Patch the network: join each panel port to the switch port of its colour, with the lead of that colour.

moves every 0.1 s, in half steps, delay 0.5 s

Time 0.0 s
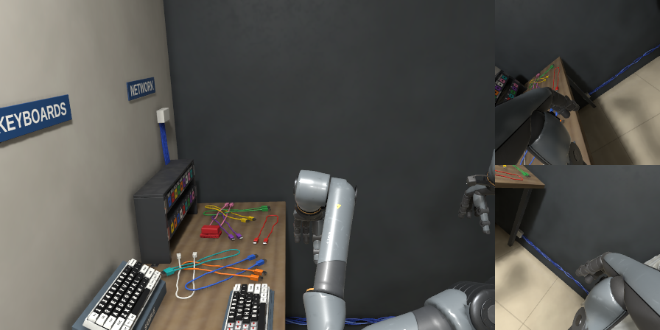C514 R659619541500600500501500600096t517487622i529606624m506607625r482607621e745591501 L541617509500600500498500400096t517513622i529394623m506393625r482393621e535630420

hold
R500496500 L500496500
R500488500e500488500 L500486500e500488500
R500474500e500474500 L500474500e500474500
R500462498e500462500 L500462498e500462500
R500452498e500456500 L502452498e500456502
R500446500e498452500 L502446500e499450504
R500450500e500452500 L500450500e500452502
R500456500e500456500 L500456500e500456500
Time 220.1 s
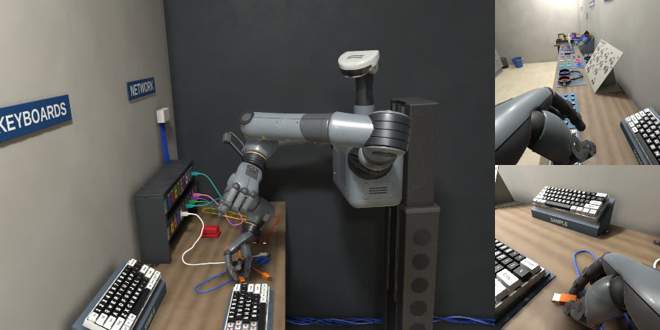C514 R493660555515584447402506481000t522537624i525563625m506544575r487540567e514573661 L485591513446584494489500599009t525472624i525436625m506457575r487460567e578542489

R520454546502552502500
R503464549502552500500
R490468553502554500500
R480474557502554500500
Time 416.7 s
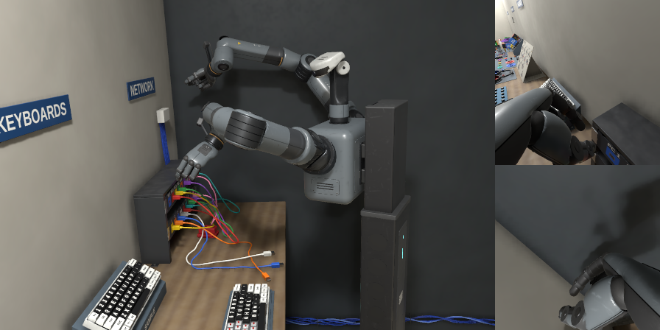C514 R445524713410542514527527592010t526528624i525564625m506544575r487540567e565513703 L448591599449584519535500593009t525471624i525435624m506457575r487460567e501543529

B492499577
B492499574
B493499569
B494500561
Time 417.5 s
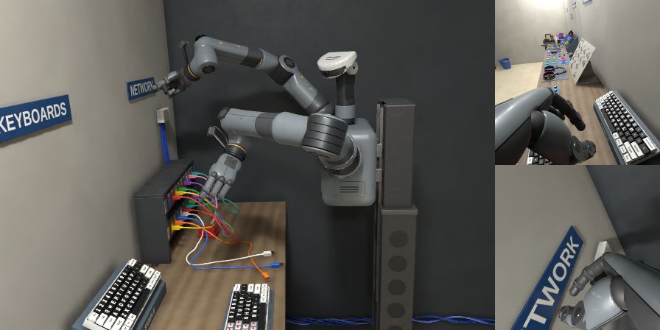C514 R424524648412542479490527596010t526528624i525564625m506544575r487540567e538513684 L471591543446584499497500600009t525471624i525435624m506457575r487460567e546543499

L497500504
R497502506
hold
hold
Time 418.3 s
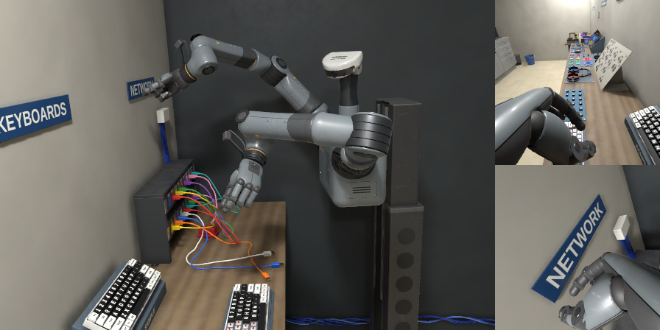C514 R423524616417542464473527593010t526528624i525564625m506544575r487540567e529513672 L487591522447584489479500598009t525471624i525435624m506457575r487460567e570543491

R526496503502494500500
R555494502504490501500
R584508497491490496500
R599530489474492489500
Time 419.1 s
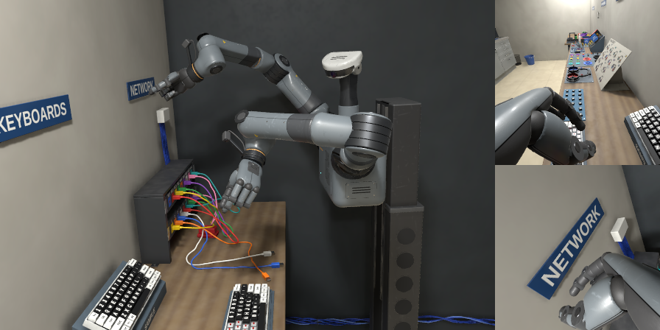C514 R431524617418542460469526591010t526528624i525564625m506544575r487540567e532511677 L487591522447584489480500598009t525471624i525435624m506457575r487460567e569543492

R560586474452524463500
R557586476454528461500
R555588475459530458500
R551584477463532457500e480516498
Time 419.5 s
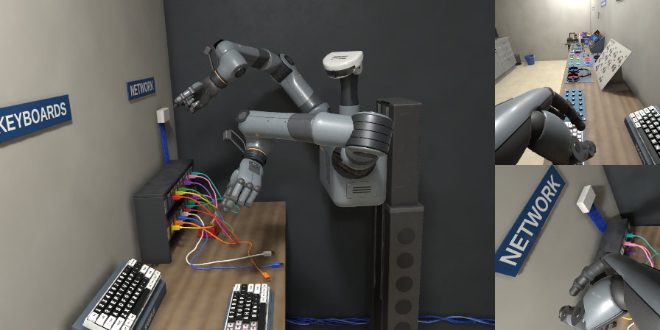C514 R450536613423538449477557578010t526528624i525564625m506544575r487540567e537512690 L488591522447584489480500598009t525471624i525435624m506457575r487460567e569543492

R549584476467536456500e479514494
R549580476469538456500e477516494
R549578478475538457500
R546576480478540455500
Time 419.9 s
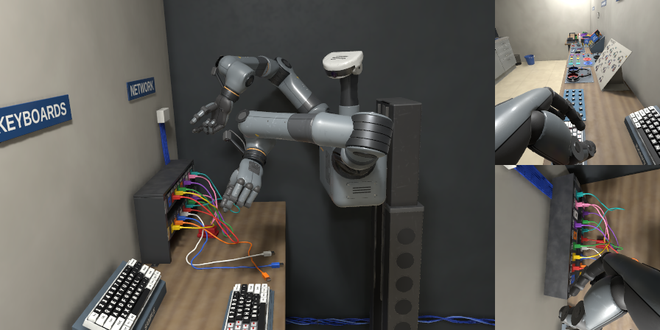C514 R463554608424541449509583555010t526528624i525564625m506544575r487540567e535515694 L488591522447584489480500598009t525471624i525435624m506457575r487460567e569543491

R544576481481542456500
R542572481483544456500
R542570481488544455500
R542568481490544455500
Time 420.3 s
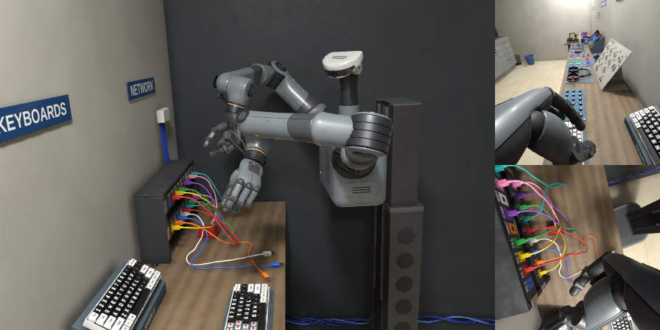C514 R474572603426554459547584526010t526528624i525564625m506544575r487540567e531519693 L488591522447584489480500598009t525471624i525435624m506457575r487460567e569543492

R540564481494546456500e475524481
R538562482496546457500e475524479
R536560482498546457500
R536562482500546457500
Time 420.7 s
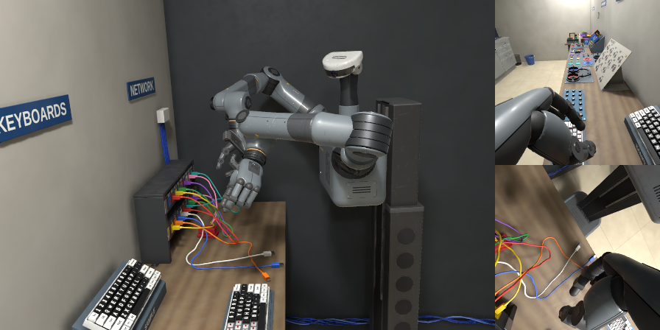C514 R484589600436572474576565496010t526528624i525564625m506544575r487540567e525523690 L487591522447584489480500598009t525471624i525435624m506457575r487460567e569543492

R534560482503546458500
R530558481506548456500
R528556481508548457500
R528558481509546459500
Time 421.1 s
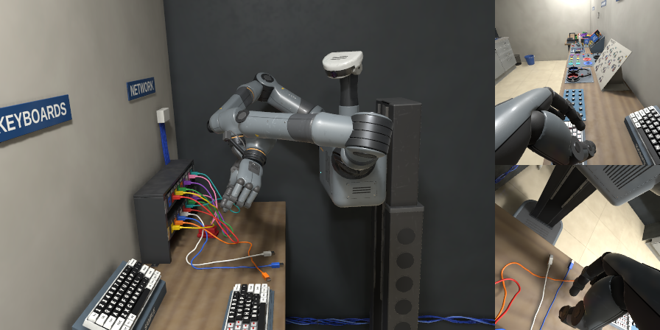C514 R493602597454588488586541469010t526528624i525564625m506544575r487540567e519529686 L487591522447584489480500598009t525471624i525435624m506457575r487460567e569543492

R526558480511546461500
R522560480513548460500
R520558481513546460500
R517560483515546460500
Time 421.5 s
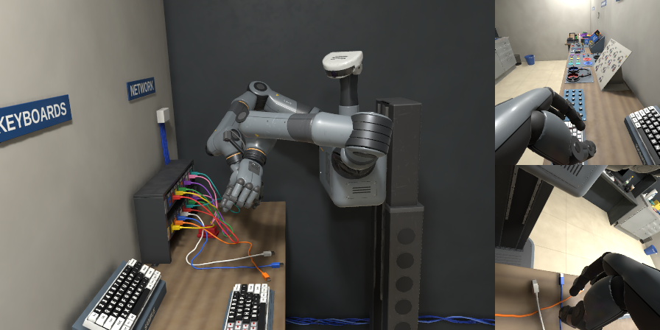C514 R502616593487599505576513436010t526528624i525564625m506544575r487540567e513536682 L488591522447584489480500598009t525471624i525435624m506457575r487460567e569543492

R515568482517544462500
R513574484518538467500
R510570492514522478500
R507560497508510489500
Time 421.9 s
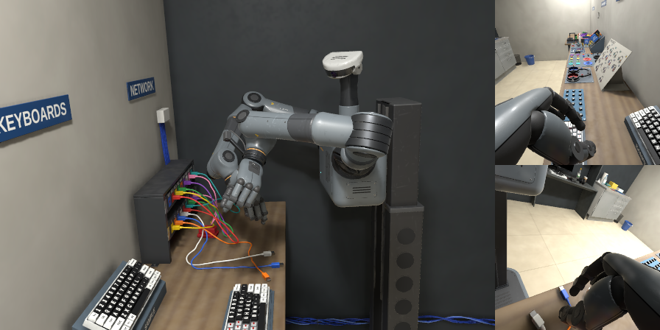C514 R508629588521597514551501414010t526528624i525564625m506544575r487540567e508546678 L488591522447584489480500598009t525471624i525435624m506457575r487460567e569543492

R504536501
hold
hold
hold
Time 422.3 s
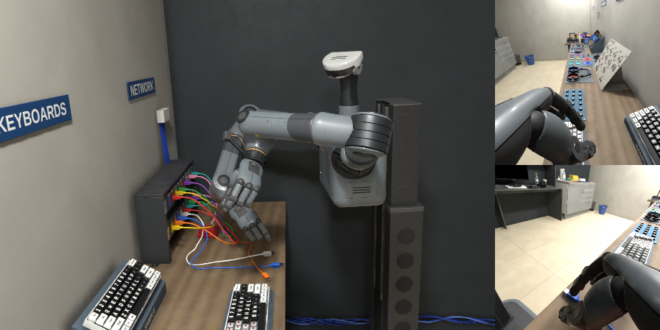C514 R513643585550585516524504403010t526528624i525564625m506544575r487540567e504557673 L487591522447584489480500598009t525471624i525435624m506457575r487460567e569543492

R495506517502498500500
R492516533
R491524541500498500500
R491528541
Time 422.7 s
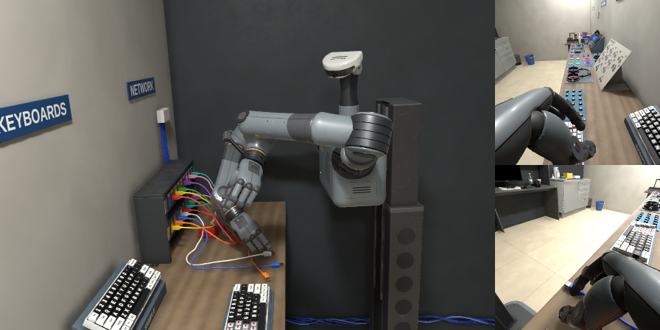C514 R513649585552584516522505403010t526528624i525564625m506544575r487540567e503563671 L487591522447584489480500598009t525471624i525435624m506457575r487460567e569543492

R493532527e500512510
R498536512
R500530500
R500522500
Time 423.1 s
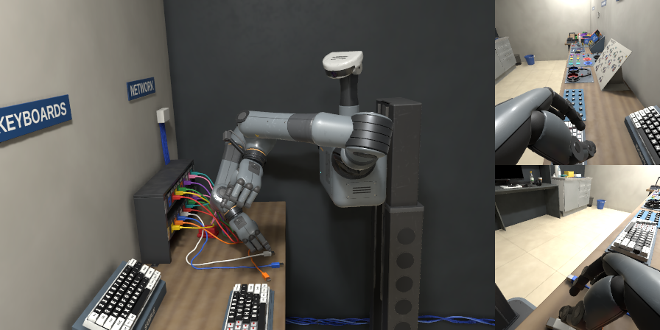C514 R512652589552584517523506403010t526528624i525564625m506544575r487540567e503563673 L487591522447584489480500598009t525471624i525435624m506457575r487460567e569543492

hold
R499508504i500501500
Ri500501500
R500508502i500501500
